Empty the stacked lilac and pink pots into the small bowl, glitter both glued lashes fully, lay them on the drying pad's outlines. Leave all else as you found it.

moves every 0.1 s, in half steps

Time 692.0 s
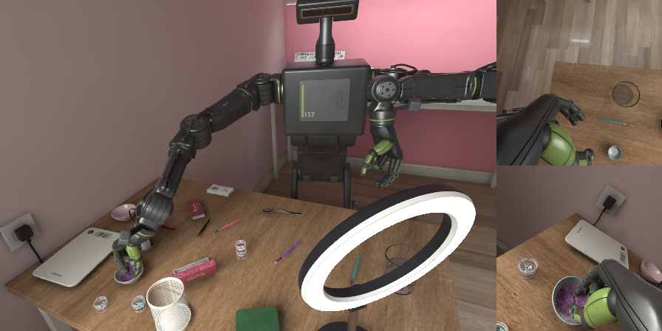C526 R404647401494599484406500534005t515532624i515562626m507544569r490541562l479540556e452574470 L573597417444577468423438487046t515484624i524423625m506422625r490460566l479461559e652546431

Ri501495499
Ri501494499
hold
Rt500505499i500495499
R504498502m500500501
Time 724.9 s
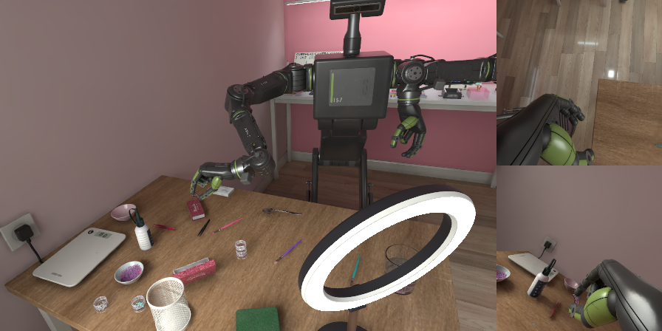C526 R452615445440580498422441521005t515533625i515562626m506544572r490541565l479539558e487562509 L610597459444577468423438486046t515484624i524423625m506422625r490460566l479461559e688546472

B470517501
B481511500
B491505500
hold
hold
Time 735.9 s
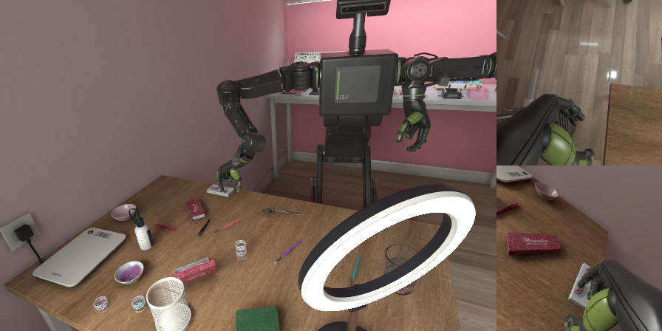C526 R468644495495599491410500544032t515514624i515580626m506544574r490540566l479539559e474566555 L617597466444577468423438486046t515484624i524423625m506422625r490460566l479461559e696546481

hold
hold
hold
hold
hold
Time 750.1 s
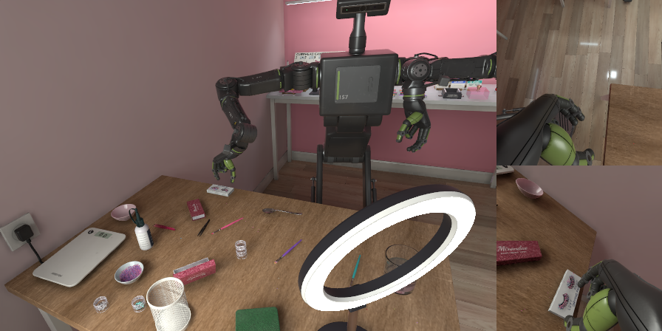C526 R464637503499600496413501550032t515514624i515580625m506544574r490540566l479539559e472564564 L617597466444577468423438486046t515484624i524423625m506422625r490460566l479461559e696546481

R497508507482480501500
R497508507482482501500
R497510507481482503500
R497508507481480503500
R497508507482480501500
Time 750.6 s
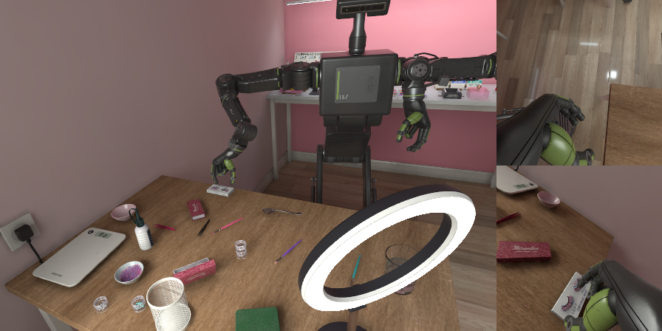C526 R462640504499598479406505532032t515514624i515580625m506544574r490540566l479539559e472563576 L617597466444577468423438486046t515484624i524423625m506422625r490460566l479461559e696546481

R497510507484484502500
R497510507486486503500
R498508506490488503500
R499506502494494500500
R501508503496498500500
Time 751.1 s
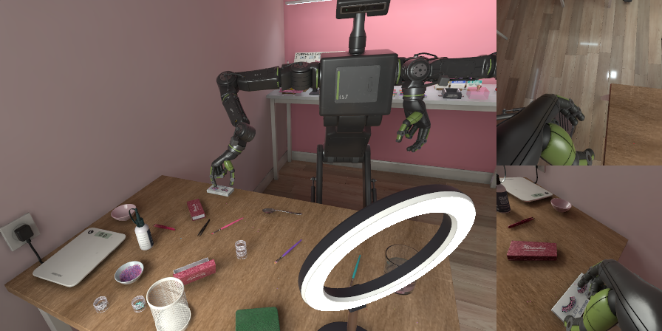C526 R461643505501595467402507518032t515514624i515580625m506544574r490540566l479539559e472561582 L617597466444577468423438486046t515484624i524423625m506422625r490460566l479461559e696546481

R501508503
R502504501
hold
hold
hold
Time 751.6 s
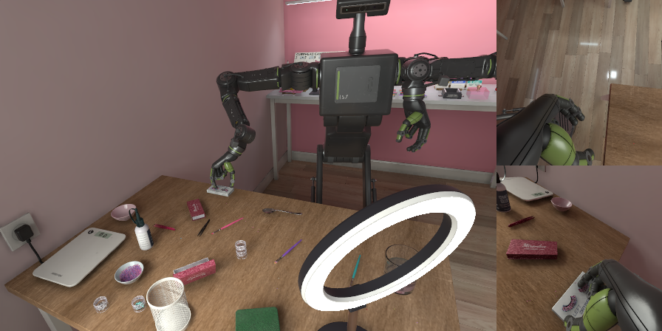C526 R461645505500594466402507518032t515514624i515580625m506544574r490540566l479539559e472562582 L617597466444577468423438486046t515484624i524423625m506422625r490460566l479461559e696546481

hold
hold
hold
R501498503
R498498504
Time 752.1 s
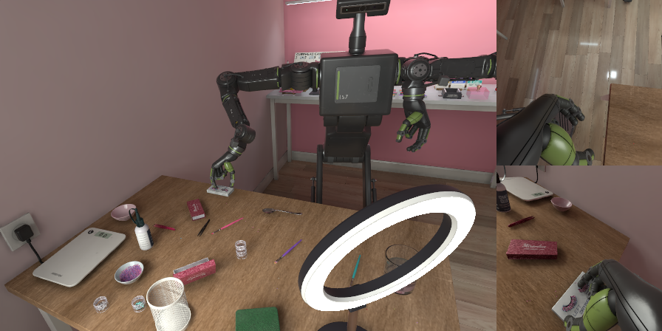C526 R461645505501594466402507518032t515514624i515580625m506544574r490540566l479539559e472562582 L617597466444577468423438486046t515484624i524423625m506422625r490460566l479461559e696546481

R498498504503500499500
R502500501
R504500502
R503498503
R502496505
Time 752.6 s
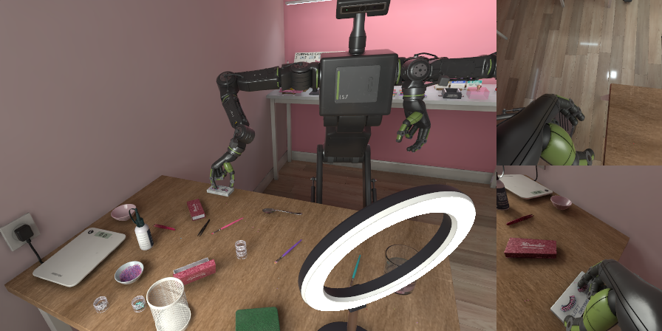C526 R461645506501595468402507518032t515514624i515580625m506544574r490540566l479539559e472562582 L617597466444577468423438486046t515484624i524423625m506422625r490460566l479461559e696546481

R502496505
R502498505
R502498505
R502498505
R502498505
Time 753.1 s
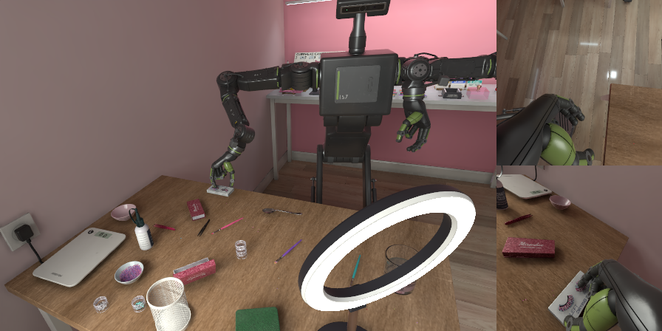C526 R461645507501595468402507518032t515514624i515580625m506544574r490540566l479539559e472561583 L617597466444577468423438486046t515484624i524423625m506422625r490460566l479461559e696546481

R502498505
R501498507
R501498507
R502496505
R502496505
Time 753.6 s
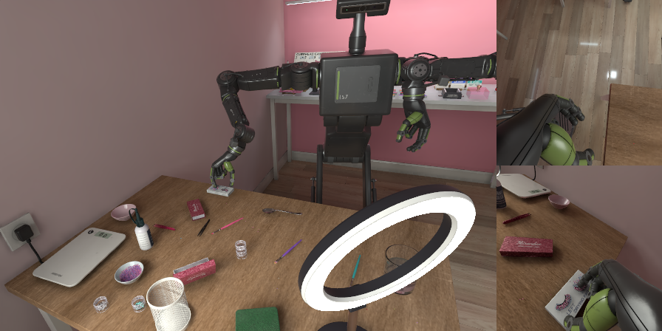C526 R461645508501595468402507518032t515514624i515580625m506544574r490540566l479539559e473561584 L617597466444577468423438486046t515484624i524423625m506422625r490460566l479461559e696546481

R502496505
hold
hold
hold
hold
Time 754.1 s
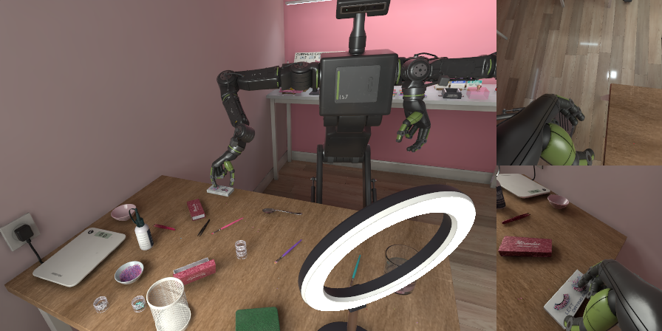C526 R461645509501595468402507518032t515514624i515580625m506544574r490540566l479539559e473561585 L617597466444577468423438486046t515484624i524423625m506422625r490460566l479461559e696546481

hold
hold
hold
hold
hold
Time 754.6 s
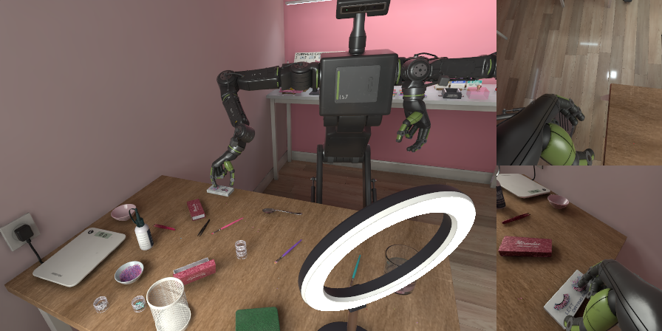C526 R461645509501595468402507518032t515514624i515580625m506544574r490540566l479539559e473561585 L617597466444577468423438486046t515484624i524423625m506422625r490460566l479461559e696546481

hold
R502496501
R503492499
R503490499
R502486501
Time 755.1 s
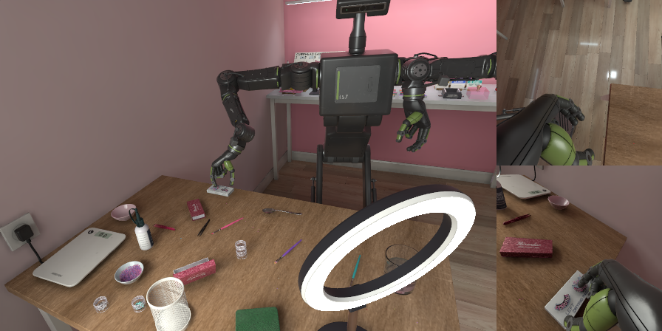C526 R461644508501595468402507518032t515514624i515580625m506544574r490540566l479539559e473561585 L617597466444577468423438486046t515484624i524423625m506422625r490460566l479461559e696546481

R502484505502500501500
R503482508507500499500
R504484510512498498500
R508484512514498497500
R509486515517498494500
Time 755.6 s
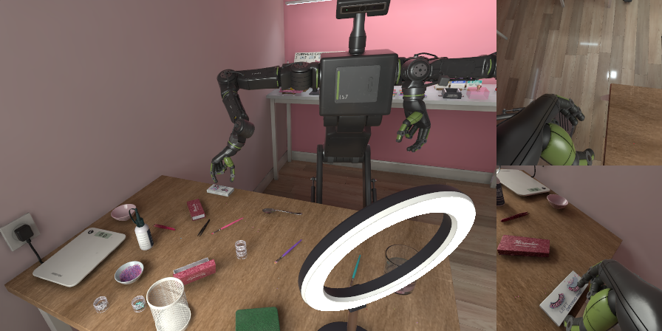C526 R462641510503597475402507517032t515514624i515580625m506544574r490540566l479539559e473560586 L617597466444577468423438486046t515484624i524423625m506422625r490460566l479461559e696546481

R509486515519498495500
R507488514519498495500
R505492509514500497500
hold
hold
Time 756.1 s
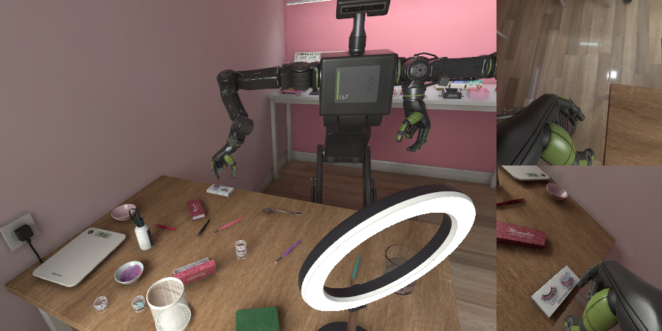C526 R463639513507599488402509518032t515514624i515580625m506544574r490540566l479539559e473560584 L617597466444577468423438486046t515484624i524423625m506422625r490460566l479461559e696546481

hold
hold
hold
hold
hold
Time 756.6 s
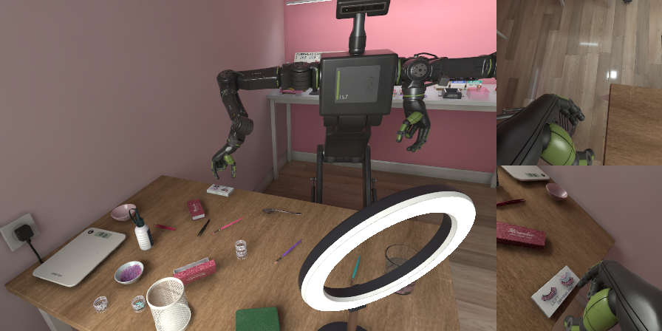C526 R463639513507599488402509518032t515514624i515580625m506544574r490540566l479539559e473560584 L617597466444577468423438486046t515484624i524423625m506422625r490460566l479461559e696546481

hold
hold
hold
hold
hold
hold
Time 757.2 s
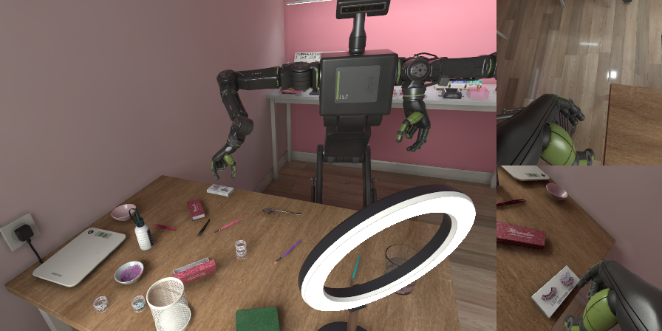C526 R463639513507599488402509518032t515514624i515580625m506544574r490540566l479539559e473560584 L617597466444577468423438486046t515484624i524423625m506422625r490460566l479461559e696546481

hold
hold
hold
R504504495
R506510491
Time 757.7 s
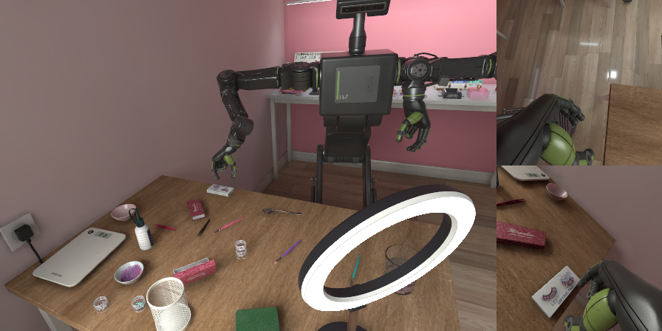C526 R463640513507599488402509518032t515514624i515580625m506544574r490540566l479539559e472560584 L617597466444577468423438486046t515484624i524423625m506422625r490460566l479461559e696546481

R506512491
R506512491
R505510493
R503508497
R504506502
